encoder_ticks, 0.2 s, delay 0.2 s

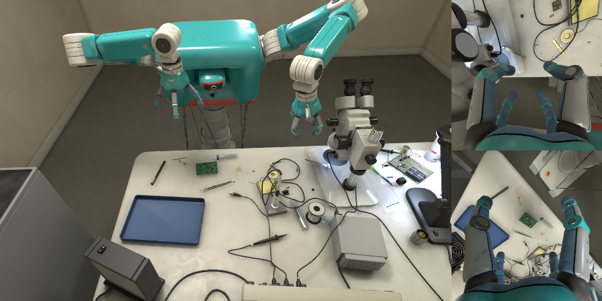R joints 114 48 -70 101 116 -98 -10, 408 -93 252, 0 0 -100, 0 100 0, 126, tips 0 -73 123, 72 0 123, 0 72 123, -72 0 123. L joints 136 68 -125 102 -61 79 -10, 470 319 188, -1 18 -98, 61 -78 -15, 63, tips 0 43 123, 33 0 123, 0 -33 123, -33 0 123. Torso joints 284. Camera 1135 58 760, -71 -1 -71, 2 100 -3
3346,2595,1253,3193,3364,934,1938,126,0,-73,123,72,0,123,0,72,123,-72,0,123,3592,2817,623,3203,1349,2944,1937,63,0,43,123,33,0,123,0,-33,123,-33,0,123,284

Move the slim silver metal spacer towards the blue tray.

3345,2595,1252,3194,3363,935,1938,126,0,-73,123,72,0,123,0,72,123,-72,0,123,3558,2770,636,3185,1314,2947,2144,33,0,25,123,21,0,124,0,-21,124,-21,0,124,285
